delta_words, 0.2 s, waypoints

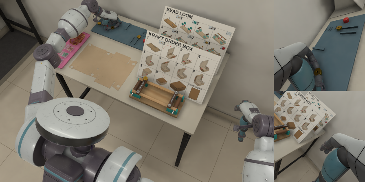R 403 1026 461, -1 100 0, 14 0 99, 119, tips 21 -14 152, 30 130 154, 6 130 155. L -227 1261 1309, 0 100 1, -93 0 -37, 8, tips 24 -37 132, 27 -77 134, 9 -54 89. Base. Camera 2068, -4 85 53, 100 5 0

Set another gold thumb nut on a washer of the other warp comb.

R right 0t500500500i500500500m500500500 L up 4 near 1 close 8t501491497i501508497m500500496 B500500500
